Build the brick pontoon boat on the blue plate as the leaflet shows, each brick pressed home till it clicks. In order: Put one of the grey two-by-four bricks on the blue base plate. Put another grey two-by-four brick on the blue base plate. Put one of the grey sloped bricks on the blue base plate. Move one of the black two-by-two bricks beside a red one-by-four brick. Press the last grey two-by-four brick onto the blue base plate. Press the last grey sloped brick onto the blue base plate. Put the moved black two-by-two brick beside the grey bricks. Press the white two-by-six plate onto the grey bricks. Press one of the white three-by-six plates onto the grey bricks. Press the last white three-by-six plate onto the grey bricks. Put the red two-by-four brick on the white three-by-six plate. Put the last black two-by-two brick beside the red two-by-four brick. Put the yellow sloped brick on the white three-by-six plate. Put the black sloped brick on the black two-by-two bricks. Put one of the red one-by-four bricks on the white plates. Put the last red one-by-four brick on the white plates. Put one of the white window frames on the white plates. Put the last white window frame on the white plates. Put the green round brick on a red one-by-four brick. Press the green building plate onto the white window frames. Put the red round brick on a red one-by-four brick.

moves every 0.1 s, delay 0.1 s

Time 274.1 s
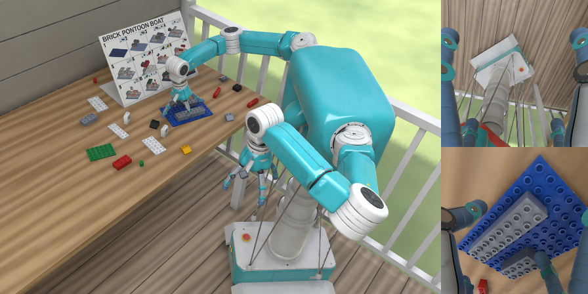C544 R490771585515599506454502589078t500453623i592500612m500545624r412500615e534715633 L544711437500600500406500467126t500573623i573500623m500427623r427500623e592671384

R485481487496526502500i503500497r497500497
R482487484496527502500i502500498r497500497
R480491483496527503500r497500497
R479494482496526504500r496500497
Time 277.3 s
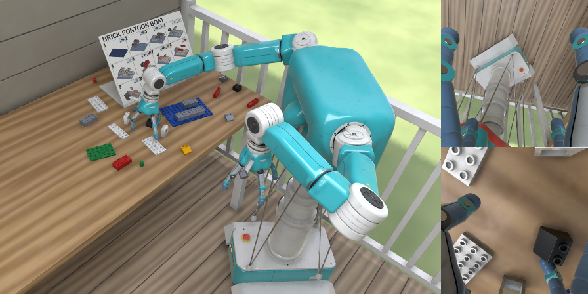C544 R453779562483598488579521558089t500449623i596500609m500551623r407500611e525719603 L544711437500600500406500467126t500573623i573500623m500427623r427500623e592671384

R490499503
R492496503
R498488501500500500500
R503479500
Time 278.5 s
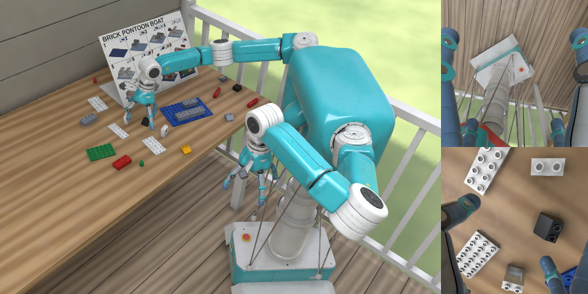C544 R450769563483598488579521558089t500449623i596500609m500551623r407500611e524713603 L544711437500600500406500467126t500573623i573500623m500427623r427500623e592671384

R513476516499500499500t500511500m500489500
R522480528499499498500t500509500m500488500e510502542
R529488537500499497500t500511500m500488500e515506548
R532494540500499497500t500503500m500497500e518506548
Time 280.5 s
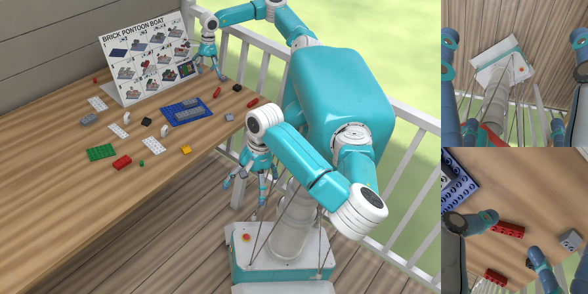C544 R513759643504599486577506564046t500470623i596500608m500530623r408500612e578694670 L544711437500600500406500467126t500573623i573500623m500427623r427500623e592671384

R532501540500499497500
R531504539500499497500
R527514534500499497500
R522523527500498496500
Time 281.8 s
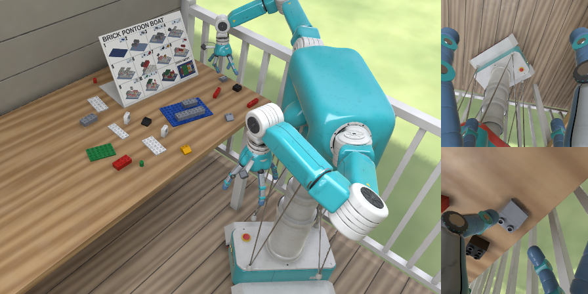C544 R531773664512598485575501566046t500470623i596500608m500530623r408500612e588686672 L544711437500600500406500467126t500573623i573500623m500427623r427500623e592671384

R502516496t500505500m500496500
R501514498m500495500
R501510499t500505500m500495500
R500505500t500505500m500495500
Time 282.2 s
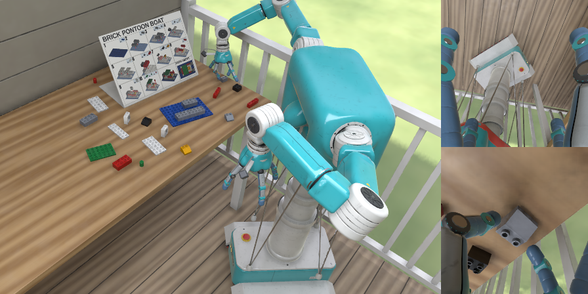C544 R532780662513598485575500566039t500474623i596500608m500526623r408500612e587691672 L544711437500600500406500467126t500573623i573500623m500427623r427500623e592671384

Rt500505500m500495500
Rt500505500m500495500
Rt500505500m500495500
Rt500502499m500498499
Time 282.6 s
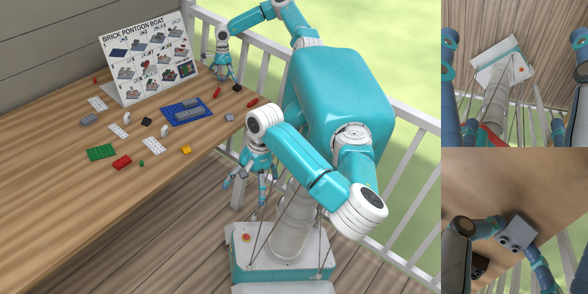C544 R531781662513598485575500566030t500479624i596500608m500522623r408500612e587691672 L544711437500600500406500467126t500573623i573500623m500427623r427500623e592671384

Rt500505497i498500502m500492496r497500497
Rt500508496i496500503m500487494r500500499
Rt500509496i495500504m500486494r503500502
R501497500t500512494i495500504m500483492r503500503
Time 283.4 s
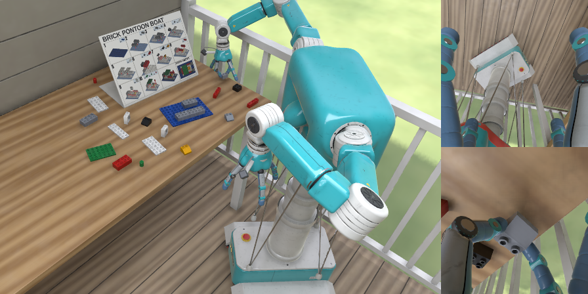C544 R531775661513598486574500567025t500481622i588500615m500520622r413500616e587688672 L544711437500600500406500467126t500573623i573500623m500427623r427500623e592671384

R479478466500482500500t500526483i494500503r506500503
R475489459500481500500i494500503r505500503
R473496456500481499500i494500503r502500501
R472498455500480499500r503500502
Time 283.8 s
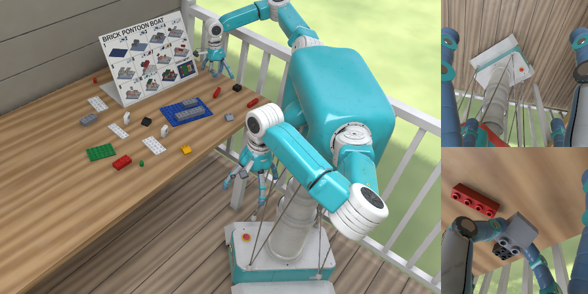C544 R522767646516598490554500584025t500482622i581500619m500520622r419500619e582693671 L544711437500600500406500467126t500573623i573500623m500427623r427500623e592671384

R473499455500480500500i496500502
R473499455500481500500
R473499456500481500500i497500502r501500500
R473499456500480500500
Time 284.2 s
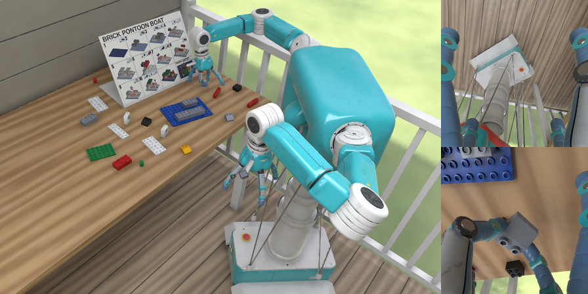C544 R510767627519598495526499597025t500482622i577500621m500520622r421500621e565707664 L544711437500600500406500467126t500573623i573500623m500427623r427500623e592671384

R474499455500480500500
R474499455500481501500r502500500
R474499455500481501500
R474499456500480500500r503500501
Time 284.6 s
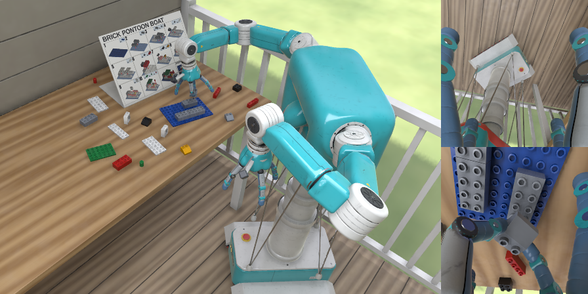C544 R496767605519598502493499600025t500482622i575500622m500520622r423500621e545716647 L544711437500600500406500467126t500573623i573500623m500427623r427500623e592671384

R473499455500480500500e467499458
R473499456500480500500e469492457
R475501459500481500500
R479505463500481500500
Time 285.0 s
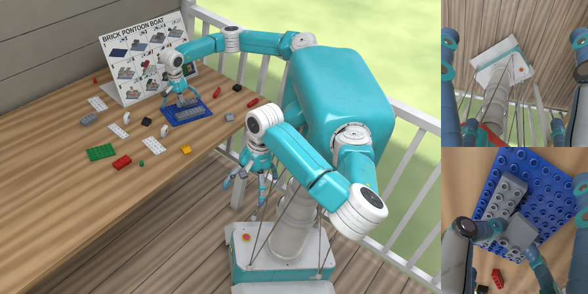C544 R486768588519598507467499594025t500482622i575500622m500520622r425500622e534714633 L544711437500600500406500467126t500573623i573500623m500427623r427500623e592671384

R486511475500483501500
R493513487500487501500
R498508496499493501500
hold
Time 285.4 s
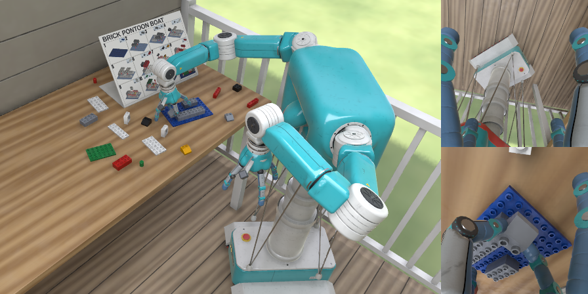C544 R480773579517598511447499585025t500482622i575500622m500520622r425500622e528715619 L544711437500600500406500467126t500573623i573500623m500427623r427500623e592671384

R501499501500500500500
hold
R501498500
hold
hold
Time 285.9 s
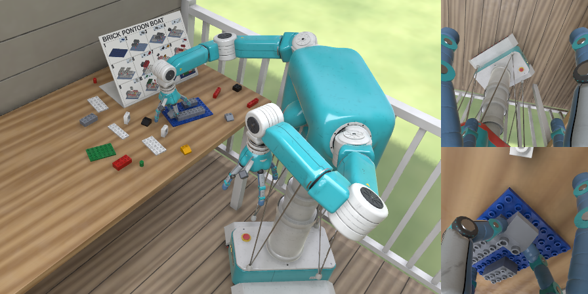C544 R480773579516598511446500584025t500482622i575500622m500520622r425500622e528715619 L544711437500600500406500467126t500573623i573500623m500427623r427500623e592671384

hold
R501498500
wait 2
R501501500
R501504501500499500500
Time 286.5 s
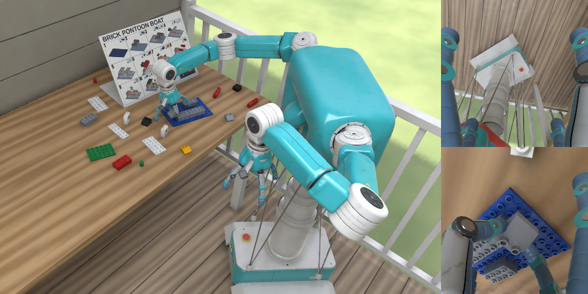C544 R480773579516598511446500584025t500482622i575500622m500520622r425500622e528715619 L544711437500600500406500467126t500573623i573500623m500427623r427500623e592671384

R502507501
R501508500
R501508500
R502508500
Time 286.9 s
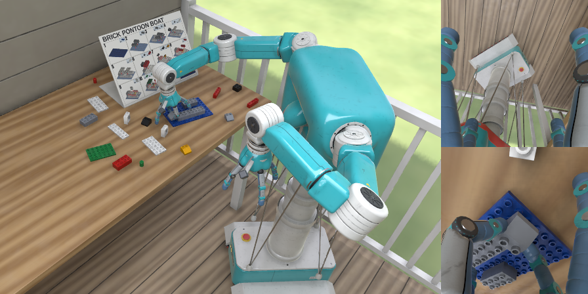C544 R481777579516598511446500584025t500482622i575500622m500520622r425500622e528717619 L544711437500600500406500467126t500573623i573500623m500427623r427500623e592671384

R502506501
R501504500
hold
R501500500
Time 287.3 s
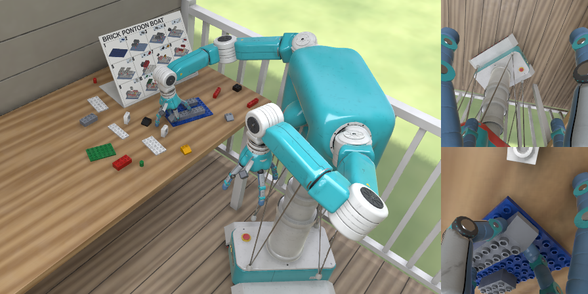C544 R481779579516598511446500584025t500482622i575500622m500520622r425500622e528718618 L544711437500600500406500467126t500573623i573500623m500427623r427500623e592671384

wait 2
R501503500
R501506500
R501509501
R502511501
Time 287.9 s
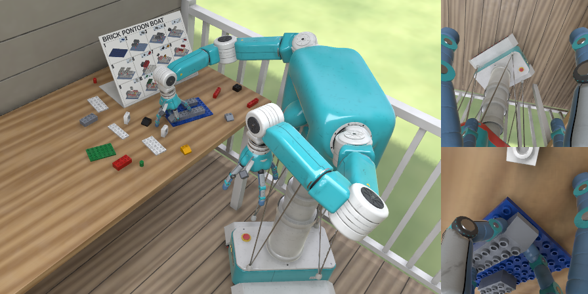C544 R481780579516598511446499584025t500482622i575500622m500520622r425500622e528718618 L544711437500600500406500467126t500573623i573500623m500427623r427500623e592671384

R502510501500500500500
hold
hold
R501504500t500520488m500471482
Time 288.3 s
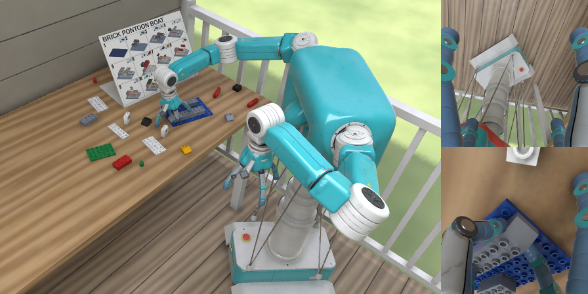C544 R481780579514598510446499584025t500482622i575500622m500520622r424500621e529719619 L545711437500600500406500467126t500573623i573500623m500427623r427500623e592671384

R501499500t500507497m500489496
R500498500t500499500m500501500r501500500
Rt500498500m500502500r499500500
Rt500497500m500503500r499500500
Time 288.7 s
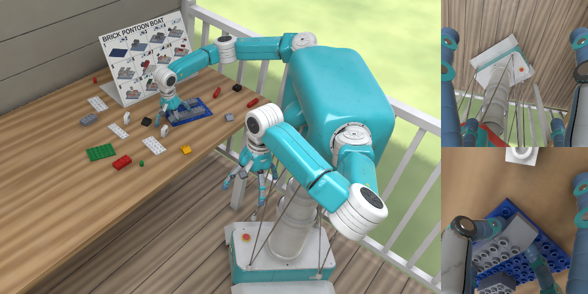C544 R481780579516598511446500584029t500480623i575500622m500522623r425500622e529718619 L544711437500600500406500467126t500573623i573500623m500427623r427500623e592671384

R501499500t500497500m500503500
Rt500497500i502500499r499500499
Rm500501500
hold
hold
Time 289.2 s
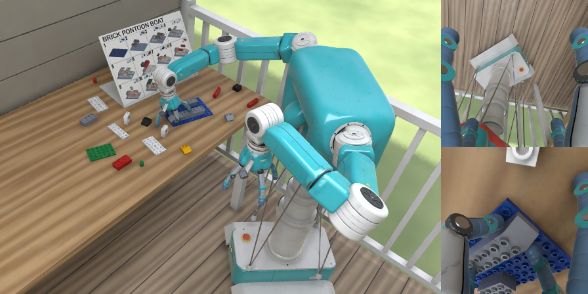C544 R481780579516598511446500584036t500476622i576500622m500525623r423500621e529718619 L544711437500600500406500467126t500573623i573500623m500427623r427500623e592671384

hold
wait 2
R501486500
R501473500
R500466500t500499500i508500496r494500497
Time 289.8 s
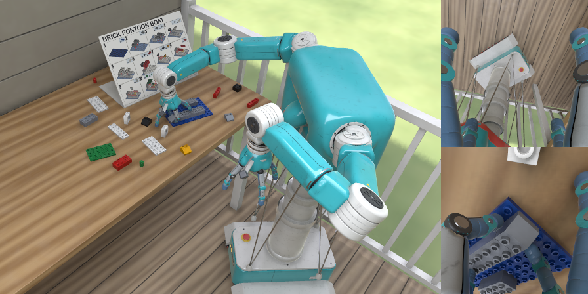C544 R481778579516598511446500584036t500476622i577500622m500525623r423500620e528717619 L544711437500600500406500467126t500573623i573500623m500427623r427500623e592671384

R500469500i512500493m500501500r488500494
R501480500t500498500i511500493r489500494
Ri510500493r488500492
Ri509500493m500501500r492500494
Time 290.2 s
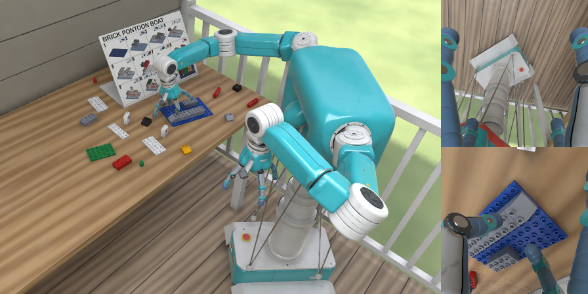C544 R481766579516598511446499584037t500475622i586500616m500525623r413500616e527712621 L544711437500600500406500467126t500573623i573500623m500427623r427500623e592671384

Ri507500494r494500495
Rt500499500
Rt500493503i499500501m500507503r502500502
Rt500479505i491500507m500522504r508500506
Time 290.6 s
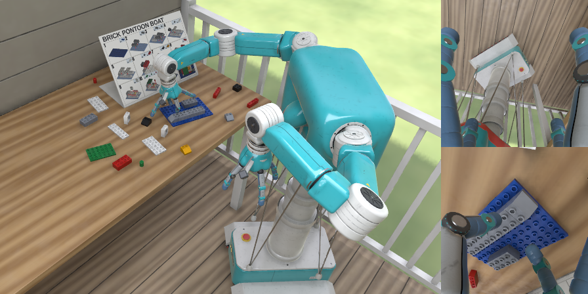C544 R481766579516598511446499584040t500473623i595500609m500526623r407500611e527712621 L544711437500600500406500467126t500573623i573500623m500427623r427500623e592671384

Rt500465503i483500512m500537502r516500510
Rt500465499i480500512m500539498r518500510
Rt500473496r514500507
Rt500485496m500514496
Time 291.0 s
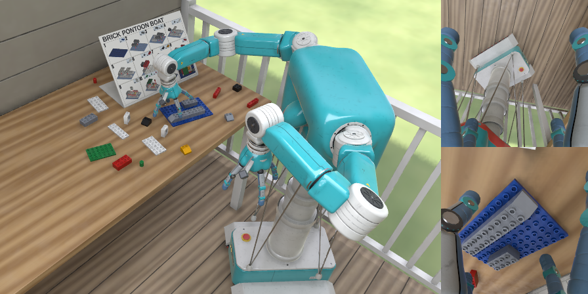C544 R481766579516598511446499584104t500441627i581500619m500559627r420500620e527712621 L544711437500600500406500467126t500573623i573500623m500427623r427500623e592671384

hold
Rt500498499
hold
Rt500501500e501510497
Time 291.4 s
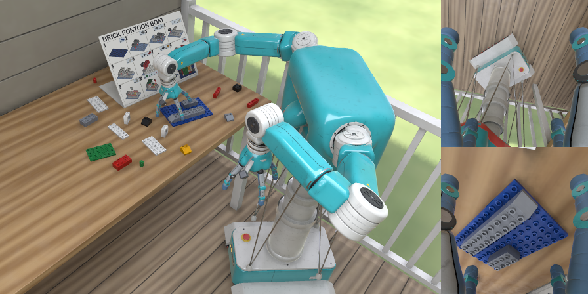C544 R481766579516598511446499584126t500427623i573500623m500572623r427500623e527712621 L544711437500600500406500467126t500573623i573500623m500427623r427500623e592671384

Re503519495
Re504522493
R501499500e504521492
Re504520491
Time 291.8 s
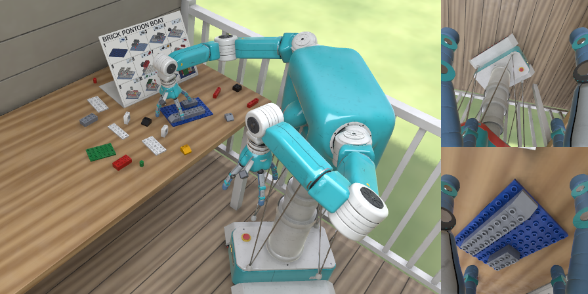C544 R481766579516598511446500584126t500428623i573500623m500573623r427500623e529718619 L544711437500600500406500467126t500573623i573500623m500427623r427500623e592671384

Re504520490
Re503515491
R501499500
R501499500500500500500
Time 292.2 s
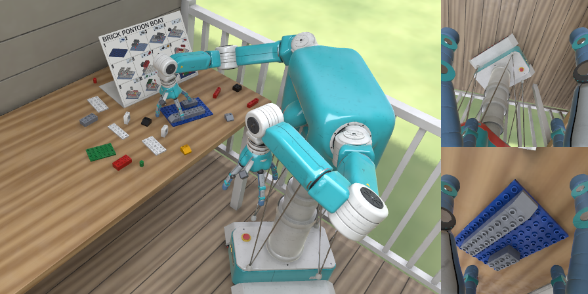C544 R481766579516598511446500584126t500428623i573500623m500573623r427500623e530726615 L544711437500600500406500467126t500573623i573500623m500427623r427500623e592671384

hold
hold
hold
R506495509499507501500t500508500i491500500m500491500r509500500
R513492518498514502500t500512500i488500500m500488500r512500500e510500529
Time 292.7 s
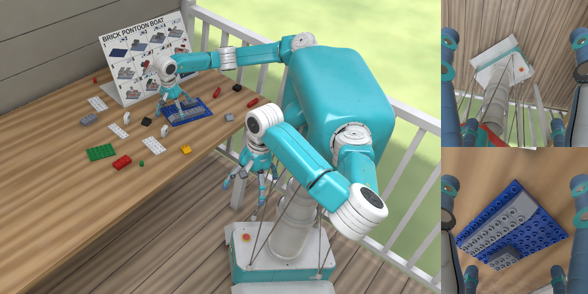C544 R481766579516598510447500584126t500428623i573500623m500572623r428500623e531727617 L544711437500600500406500467126t500573623i573500623m500427623r427500623e592671384

R521490528497516503500t500511500i489500500m500488500r511500500e515493545
R526488535497516503500t500509499i490500499m500489499r510500499e521485554
R529487539497516503500t500506500i489500500m500489500r511500500e526479557
R530486540498516503500t500505500i489500500m500488500r511500500e531479554
